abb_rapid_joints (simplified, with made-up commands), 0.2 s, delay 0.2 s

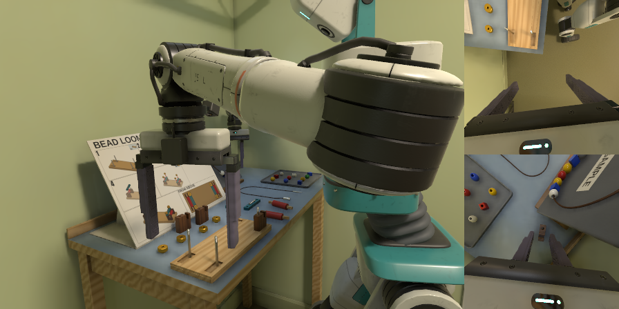R joints 95 55 -118 42 -60 83 -123, 504 -536 53, -6 20 -98, 97 26 0, 41. L joints 62 79 -50 123 93 -103 130, 350 360 149, 0 0 -100, -100 3 0, 128. Torso joints 337. Base. Camera 165 774 358, 26 -95 -18, -97 -26 -4
T_ROB_R: MoveAbsJ [95.0,55.1,-117.7,41.5,-60.0,83.4,-123.1], v10, fine, tool0;
T_ROB_R: g_MoveTo 41.2;
T_ROB_L: MoveAbsJ [61.8,79.1,-49.6,123.0,92.6,-103.3,130.5], v10, fine, tool0;
T_ROB_L: g_MoveTo 128.0;
Set_torso [336.5];
Set_base [0.0,0.0,0.0];

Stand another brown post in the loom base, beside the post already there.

T_ROB_R: MoveAbsJ [92.6,54.6,-117.3,40.7,-59.4,81.7,-123.7], v50, fine, tool0;
Set_base [-0.2,0.0,0.0];
